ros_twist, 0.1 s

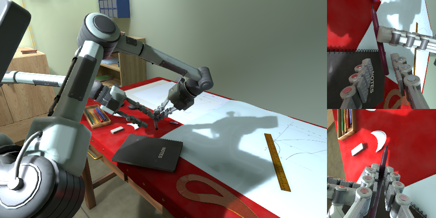R 594 -246 92, 15 68 -71, 30 -72 -63, 9. L 542 -217 101, 29 -76 -58, 23 -54 81, 34. Camera -100 -441 466, 88 22 -43, 24 -97 1

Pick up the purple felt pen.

right_twist: {linear: {x: 0.000, y: 0.000, z: 0.000}, angular: {x: 0.00, y: 0.00, z: 0.00}}
right_gripper: {position: 0.000}
left_twist: {linear: {x: 0.000, y: 0.000, z: 0.000}, angular: {x: 0.00, y: 0.00, z: 0.00}}
left_gripper: {position: 0.034}
